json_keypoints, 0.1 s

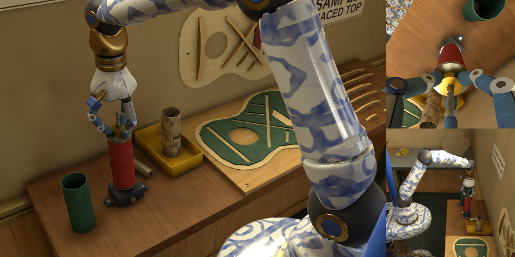R 518 150 212, 0 0 -100, 98 18 0, 25, tips 0 -21 145, 18 9 145, -18 11 145. Base. Camera -116 426 706, 64 -49 -59, -59 -81 2
{"arm": {"points": [518.6, 150.0, 331.8, 495.9, 146.4, 211.9, 540.2, 154.4, 211.7], "thumb": [0.0, -20.8, 145.3], "index": [17.6, 9.3, 144.8], "middle": [-17.8, 10.7, 145.0]}, "base": [0.0, 0.0, 0.000]}

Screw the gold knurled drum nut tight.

{"arm": {"points": [518.0, 148.8, 332.6, 503.2, 153.9, 212.6, 531.9, 144.9, 212.5], "thumb": [0.0, -10.8, 141.0], "index": [3.8, 3.8, 137.8], "middle": [-5.0, 1.0, 138.0]}, "base": [-0.1, -0.1, 0.000]}
